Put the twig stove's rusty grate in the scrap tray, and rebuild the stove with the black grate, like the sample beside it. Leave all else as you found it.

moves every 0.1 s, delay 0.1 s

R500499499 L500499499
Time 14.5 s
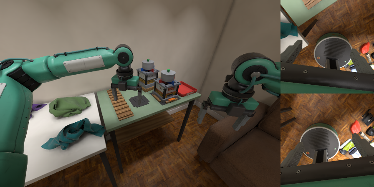C533 R571575313500600499597500474110e646534260 L483575349500600499597500474110e394533332 E514533

R500497499 L500496499
R500490499e500492501 L499490499e501492501
R499481499e499482501 L499481499e501482501
R499474499e499477501 L499475499e501477501
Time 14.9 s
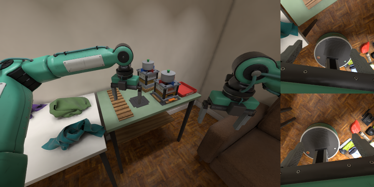C533 R571575313500600499597500474110e646535260 L483575349500600499597500474110e394534331 E514533

R499472498e499477501 L500472498e502477501
R500475499e499479501 L500475499e502479501
R500480499e500482501 L500480499e501481501
R500484499e500483501 L500484499e500482501
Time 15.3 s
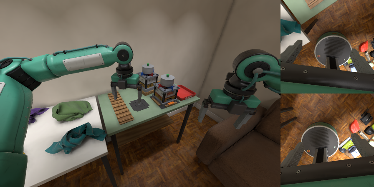C533 R571573313500600499597500474110e646534260 L483573349500600499597500474110e394533331 E515533

R500490499e501486501 L500490499e500486501
L499496499e500495501
hold
hold
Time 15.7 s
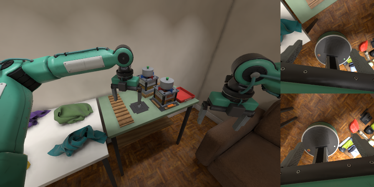C533 R571576313500600499597500474110e646534260 L483575349500600499597500474110e394533332 E515533

hold
hold
B503499502
B510497508
B520493517
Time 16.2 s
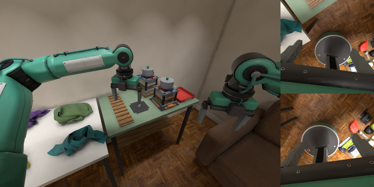C533 R571575313500600499597500474110e646534261 L483575349500600499597500474110e394533332 E514533

B531490525
B540488532
B547486538
B552485543
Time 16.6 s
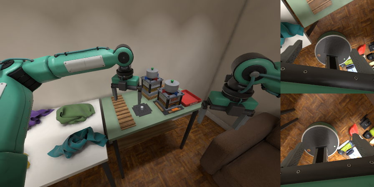C533 R572575314500600499597500474110e646534261 L483575350500600499597500474110e394533332 E515533

B556484546
B556484546
B556484546
B553484544
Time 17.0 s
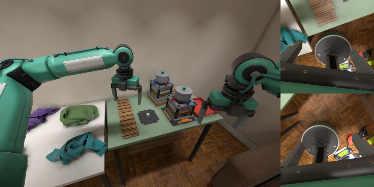C533 R571575314500600499597500474110e647534266 L483575349500600499597500474110e393533332 E514533

B549485540
B542487535
B534490528
B525493521
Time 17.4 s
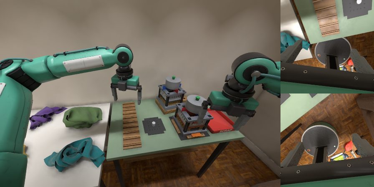C533 R571575313500600499597500474110e646534263 L483575349500600499597500474110e393533331 E514533

B514496512
B505497506
B504492506
B507482512
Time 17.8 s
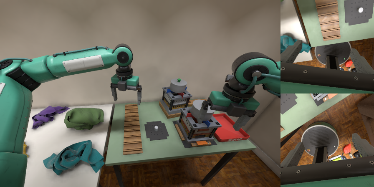C533 R571575313500600499597500474110e646534259 L483575348500600499597500474110e393533330 E514533

B513471520
B518461528
B522454533
B524447538
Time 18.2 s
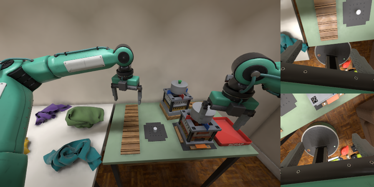C533 R572575314500600499597499474110e647534260 L484575349500600499597499474110e395533332 E515533

B526444541
B529440545
B529439545
B528441543
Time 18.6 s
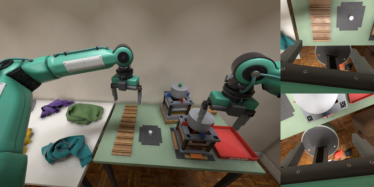C533 R572575314500600499597500474110e646534261 L483575349500600499597500474110e394533332 E515533

B527444541
B524449538
R497498499 B521455533
B516464526
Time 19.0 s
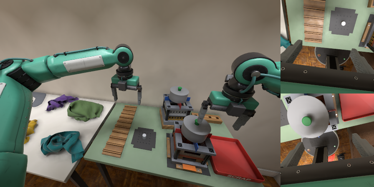C533 R571575313500600499597500474110e646534260 L483575349500600499597500474110e393533331 E514533

B512473519
B507483513
B503493505
hold
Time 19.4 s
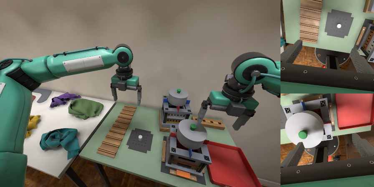C533 R571575313500600499597500474110e645534260 L483575349500600499597500474110e392533331 E514533

hold
hold
hold
hold
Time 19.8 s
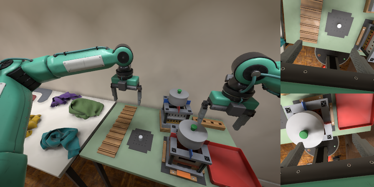C533 R571575313500600499597500474110e646534260 L483575349500600499597500474110e394533331 E515533

hold
hold
E497503
E483520
E462545
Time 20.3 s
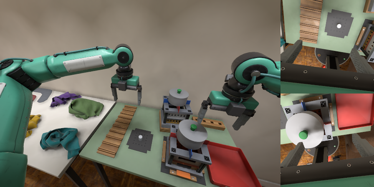C533 R571575313500600499597500474110e646534260 L483575349500600499597500474110e394533331 E514533

E446565
E446565
E462545
hold
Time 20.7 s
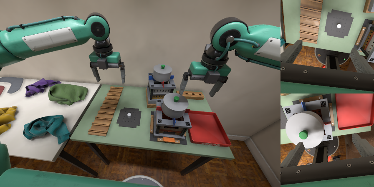C546 R554570328500600499600500493110e637529289 L461570347500600499600500493110e376528313 E504545

hold
hold
hold
hold
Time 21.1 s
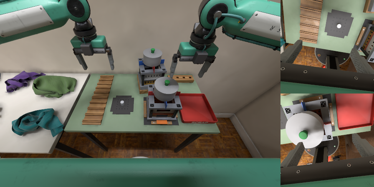C550 R547569333500600499600500500110e633528300 L453569345500600499600500500110e371527305 E500550

hold
R511499500500500500460 L511499498500500500460
R523499501500500500460 L523499497500500500460
R539499503500500500460 L539499495500500500460
R551498505501500500460 L550499494500500500461
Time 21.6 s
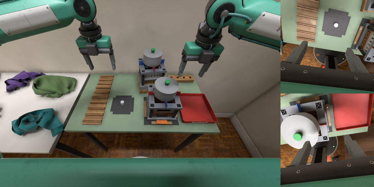C550 R554569333500600499600500500070e636529297 L459568344500600499600500500076e374526308 E500550

R556498505501500500468e528513464 L556499493e544488526
R557498505e525512465 L557499493501500500500
R553498505e521512468 L556499493
R547498504e516510473 L555499493
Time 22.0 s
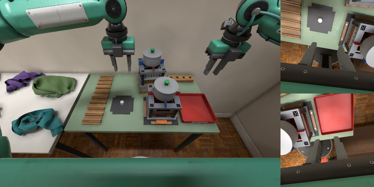C550 R574568336500600500600500500030e647535283 L480568342500600499600500500048e391521318 E500550

R534498503 L555499493
R521498501 L555499493
R508499500 L554500494
L554499494501499500500e553495508
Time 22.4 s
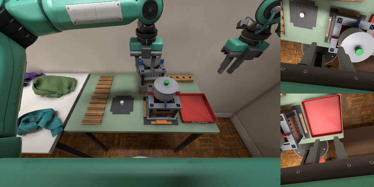C550 R590568337500600500600500500030e652538274 L506568340500600500600500500048e413518326 E500550

L551499493e552495505
L546499493e546498502
L533499495e534501501
L521499497e522501500
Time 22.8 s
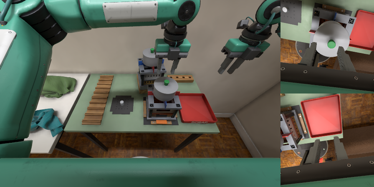C550 R590568337500600500600500500030e652538273 L528568337499600500600501500048e434516328 E500550

L509499499
hold
hold
hold
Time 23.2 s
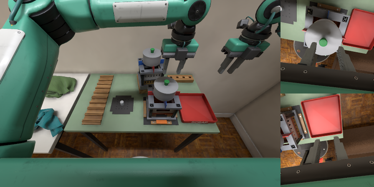C550 R590568337500600500600500500030e652538274 L532568337500600500600500500048e440516328 E500550

R500499499
hold
L498498498
L497498497
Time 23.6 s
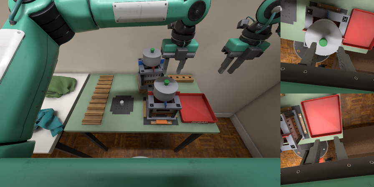C550 R590568338500600500600500500030e652538273 L532568337500600500600500500048e440516328 E500550

hold
hold
hold
L497505498500501500500
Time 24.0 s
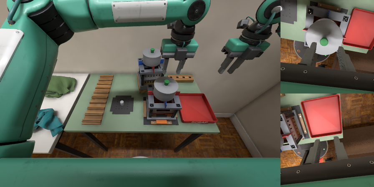C550 R590568338500600500600500500030e652538273 L531568337500600500600500500048e440516328 E500550

L495511496
L494516495500501500500
L495518496500501500500
L496519497
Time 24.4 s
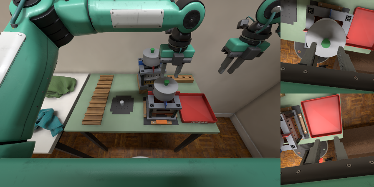C550 R590568338500600500600500500030e652538273 L530573336500600500600500499048e438518329 E500550

L498519498499501500500
L499515499
L499511499
L499506498
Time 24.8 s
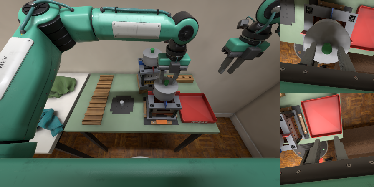C550 R590568337500600500600500500030e652538273 L529580335500600499600500498048e437522330 E500550

hold
L499499499
L499499499501500499460
L499499499501500499460
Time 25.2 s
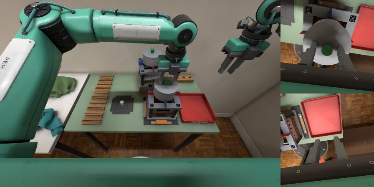C550 R590568337500600500600500500030e652538273 L529582335500600499600500498048e437523330 E500550

L498499499500500500460
L499499499500500500477
L499499499500500500500
hold
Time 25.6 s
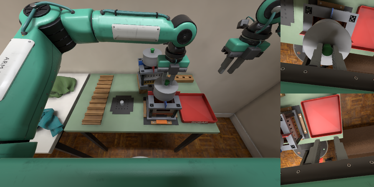C550 R590568337500600500600500500030e652538273 L529582335500600500600500498022e437523330 E500550

hold
L499492499e502494498
R497499499 L498483499
R490500498 L496472500
R481502498 L491466503
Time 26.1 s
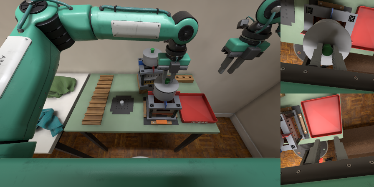C550 R590568338500600500600500500030e652538273 L529579335500600500600500498022e437521330 E500550

R467505498 L479473508
R456507498 L467487513
R450508497500499500500e482491529 L458501518e464505499
R448509497e480490531 L454511522e462510499
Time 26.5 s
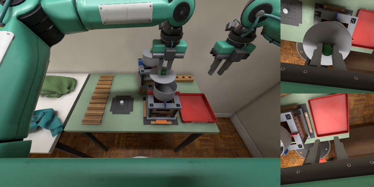C550 R578570337501600500600499500030e648537281 L521569339500600500600500498022e429518328 E500550

R450509496e477492532 L453515523e461513498
R451509497e475494533 L454516524e463515497
R454507497e474494531 L455516527e466515496
R459506497 L457516529e470515496
